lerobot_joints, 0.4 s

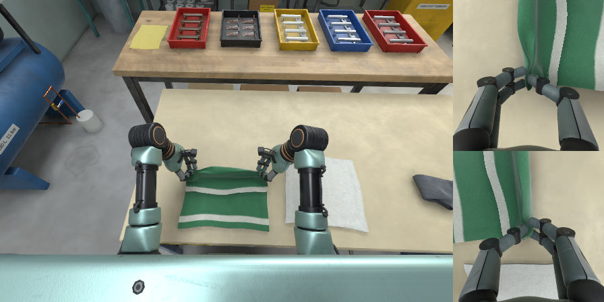R joints 3 -7 110 15 -106 9, 441 -126 866, 9 36 -93, 99 -8 6, 0, tips 0 -10 145, 12 7 146, -12 7 147. L joints 4 -8 107 12 -107 1, 444 126 861, 6 -33 -94, -100 5 -8, 1, tips 0 7 141, 12 -11 145, -12 -10 145. Torso joints 762. Base. Head 0 58. Camera 124 -1 1508, 53 0 -85, 0 -100 0
{"right_j1.pos": 2.6, "right_j2.pos": -6.7, "right_j3.pos": 109.6, "right_j4.pos": 14.7, "right_j5.pos": -106.3, "right_j6.pos": 8.8, "right_grip.pos": 0, "right_thumb_x.pos": 0.0, "right_thumb_y.pos": -9.7, "right_thumb_z.pos": 144.7, "right_index_x.pos": 11.5, "right_index_y.pos": 7.3, "right_index_z.pos": 146.1, "right_middle_x.pos": -11.5, "right_middle_y.pos": 7.0, "right_middle_z.pos": 146.8, "left_j1.pos": 4.1, "left_j2.pos": -7.6, "left_j3.pos": 107.3, "left_j4.pos": 12.4, "left_j5.pos": -107.3, "left_j6.pos": 0.6, "left_grip.pos": 1, "left_thumb_x.pos": 0.0, "left_thumb_y.pos": 7.3, "left_thumb_z.pos": 141.2, "left_index_x.pos": 11.5, "left_index_y.pos": -11.5, "left_index_z.pos": 145.3, "left_middle_x.pos": -11.5, "left_middle_y.pos": -10.2, "left_middle_z.pos": 144.7, "t1.pos": 761.7, "forward.pos": 0.0, "left.pos": 0.0, "turn_left.pos": 0.0, "pan.pos": 0.1, "tilt.pos": 58.0}

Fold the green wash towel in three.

{"right_j1.pos": -14.9, "right_j2.pos": -5.3, "right_j3.pos": 132.7, "right_j4.pos": 22.8, "right_j5.pos": -103.0, "right_j6.pos": 9.9, "right_grip.pos": 0, "right_thumb_x.pos": 0.0, "right_thumb_y.pos": 17.5, "right_thumb_z.pos": 128.0, "right_index_x.pos": 11.5, "right_index_y.pos": -14.5, "right_index_z.pos": 134.9, "right_middle_x.pos": -11.5, "right_middle_y.pos": -15.6, "right_middle_z.pos": 134.2, "left_j1.pos": -12.9, "left_j2.pos": -6.0, "left_j3.pos": 130.6, "left_j4.pos": 17.5, "left_j5.pos": -103.8, "left_j6.pos": 0.3, "left_grip.pos": 0, "left_thumb_x.pos": 0.0, "left_thumb_y.pos": -11.7, "left_thumb_z.pos": 131.2, "left_index_x.pos": 11.5, "left_index_y.pos": 8.5, "left_index_z.pos": 136.3, "left_middle_x.pos": -11.5, "left_middle_y.pos": 7.1, "left_middle_z.pos": 136.5, "t1.pos": 761.8, "forward.pos": -0.1, "left.pos": -0.2, "turn_left.pos": 0.0, "pan.pos": 0.0, "tilt.pos": 58.0}
